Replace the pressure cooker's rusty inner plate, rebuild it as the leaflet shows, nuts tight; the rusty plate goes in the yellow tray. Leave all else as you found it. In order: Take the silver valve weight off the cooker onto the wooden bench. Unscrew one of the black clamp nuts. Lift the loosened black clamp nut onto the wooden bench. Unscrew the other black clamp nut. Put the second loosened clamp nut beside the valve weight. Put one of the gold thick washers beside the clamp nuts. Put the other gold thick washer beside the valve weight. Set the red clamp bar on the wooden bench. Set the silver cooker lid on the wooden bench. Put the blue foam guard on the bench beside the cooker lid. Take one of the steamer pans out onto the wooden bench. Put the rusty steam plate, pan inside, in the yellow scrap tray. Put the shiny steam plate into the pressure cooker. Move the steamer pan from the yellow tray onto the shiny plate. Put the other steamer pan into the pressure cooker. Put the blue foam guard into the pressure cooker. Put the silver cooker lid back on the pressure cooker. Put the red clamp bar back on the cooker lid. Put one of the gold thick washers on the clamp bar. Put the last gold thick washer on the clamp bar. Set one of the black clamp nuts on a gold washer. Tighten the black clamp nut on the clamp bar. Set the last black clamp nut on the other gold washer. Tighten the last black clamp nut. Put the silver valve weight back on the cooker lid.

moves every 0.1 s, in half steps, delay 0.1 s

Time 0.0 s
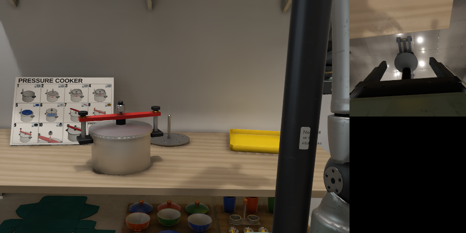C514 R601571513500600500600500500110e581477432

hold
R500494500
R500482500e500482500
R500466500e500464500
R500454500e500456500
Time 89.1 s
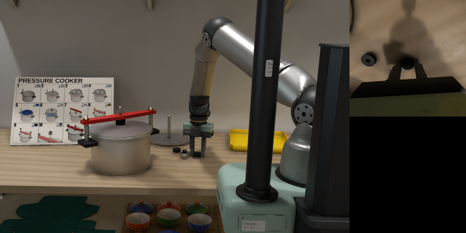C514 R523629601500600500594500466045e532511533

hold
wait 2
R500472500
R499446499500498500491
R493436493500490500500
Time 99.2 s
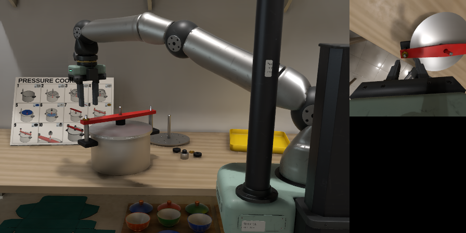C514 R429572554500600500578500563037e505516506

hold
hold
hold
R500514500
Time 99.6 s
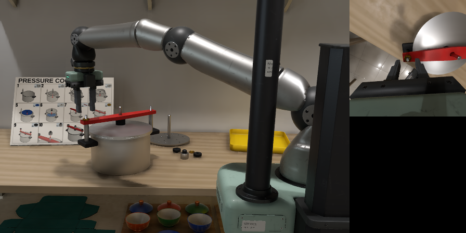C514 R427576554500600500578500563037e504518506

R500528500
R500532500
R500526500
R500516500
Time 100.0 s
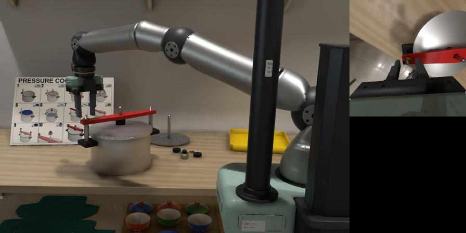C514 R427580554500600500578500563037e504518505

R497506500
R500502500
hold
R500500500
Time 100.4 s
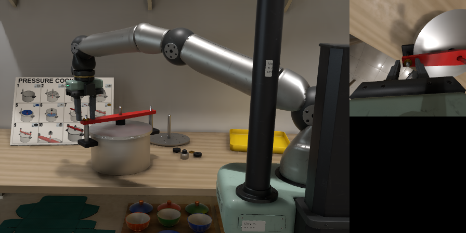C514 R427583554500600500578500563037e503519505

R500502500500500500476
R500500500
hold
hold
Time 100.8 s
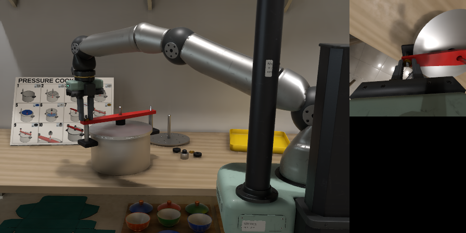C514 R427582554500600500578500563021e504519505

hold
R500500500500500500492
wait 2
R500488500
R500474500
R500464500
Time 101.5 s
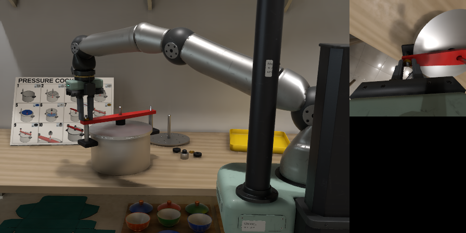C514 R427582554500600500578500563021e504519505

R504462501
R522462509500506500500
R543462516500510500500
R570474525500514500500e535420483
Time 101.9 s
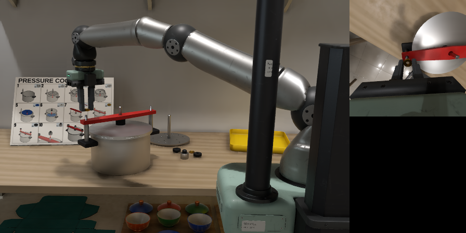C514 R429574555500600500579500562021e505515505

R589492531499514499500e543418483
R596504535499514499500
R597512536500514500500
R596520532500514500500
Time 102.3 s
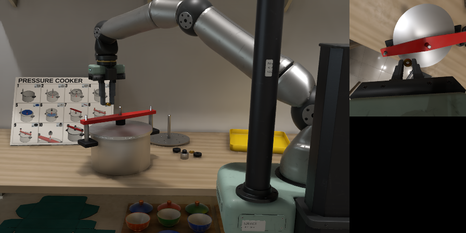C514 R447571561500600500585500553021e514498503

R593524532501512499500
R593528535501512499500
R592532534500512500500
R592536534500510500500
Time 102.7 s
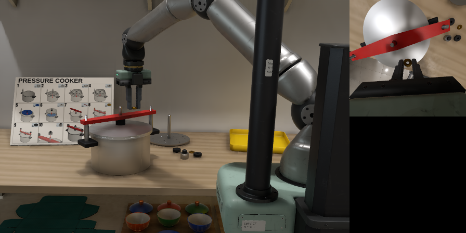C514 R468576569500600500590500544021e524488503

R590540532499510499500
R587542530499512499500
R586546531500512500500e518498516
R584550530500512500500
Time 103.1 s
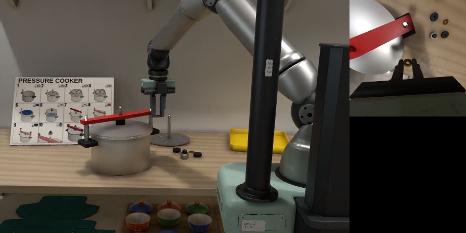C514 R488585576500600499593500537021e530485508

R583554528500510500500
R580560528501510499500
R576564527501510499500
R567570525500510500500
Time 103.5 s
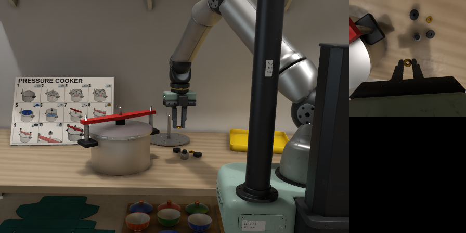C514 R506597583500600500596500529021e534487514

R563576523500510500500
R552584518500510500500
R539586514500510500500
R523574508
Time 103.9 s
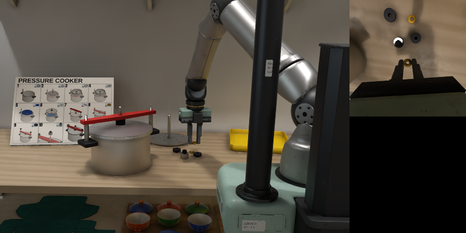C514 R520614587500600499598500521021e536494524

R510556504501504501500
R501540501
R500528500
R500512500
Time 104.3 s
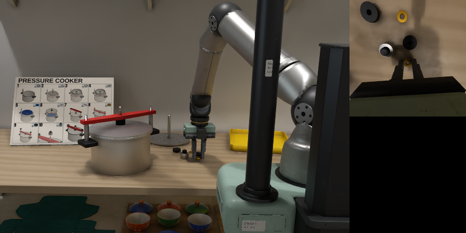C514 R523628589500600500598500518021e536501530

hold
hold
hold
R500500500500500500516
hold
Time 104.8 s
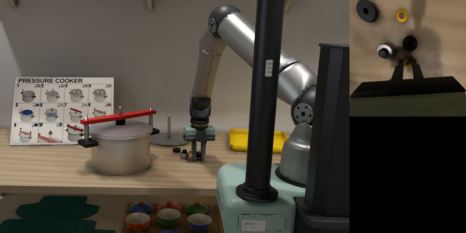C514 R523629589499600500598501518021e536502531

hold
hold
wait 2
R499470499500494500500
R496436499500488500521
